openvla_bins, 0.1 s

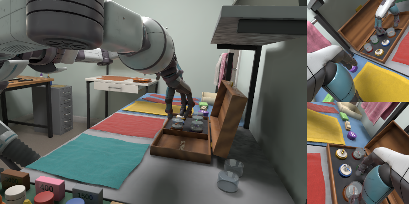R 99 47 887, -6 97 21, 79 -8 61, 53, tips 21 21 153, 30 94 154, 6 94 154. L 80 -133 1218, -5 97 22, -74 -19 65, 119, tips 22 14 152, 30 -130 154, 6 -130 154. Camera 1096, 6 -97 -22

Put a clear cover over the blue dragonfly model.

128 128 125 128 129 128 117 128 127 128 128 130 128 128 130 128 128 128 128 128 128 128 255 128 128 128 128 128 128 128 128 128
